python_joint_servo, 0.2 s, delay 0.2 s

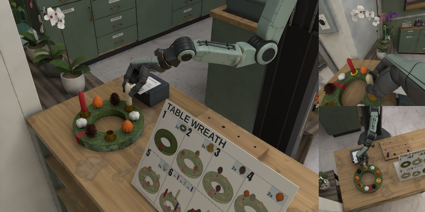R joints 21 7 101 -24 -61 88, 644 -268 124, 67 2 -74, 0 -100 -3, 7, tips 20 38 148, 21 73 150, 8 54 76, -14 51 67. Torso joints 781. Camera 1199 553 810, -51 -60 -61, -75 66 -1
arm.servo_j([0.360, 0.121, 1.761, -0.427, -1.063, 1.528])
arm.gripper.move(0.007)
arm.move_thumb(0.020, 0.038, 0.148)
arm.move_index(0.021, 0.073, 0.150)
arm.move_middle(0.008, 0.054, 0.076)
arm.move_ring(-0.014, 0.051, 0.067)
torso.move(0.781)

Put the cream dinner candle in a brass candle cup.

arm.servo_j([0.360, 0.115, 1.745, -0.432, -1.042, 1.539])
arm.gripper.move(0.000)
arm.move_thumb(0.022, 0.049, 0.146)
arm.move_index(0.023, 0.064, 0.147)
arm.move_middle(0.008, 0.053, 0.076)
arm.move_ring(-0.013, 0.051, 0.067)
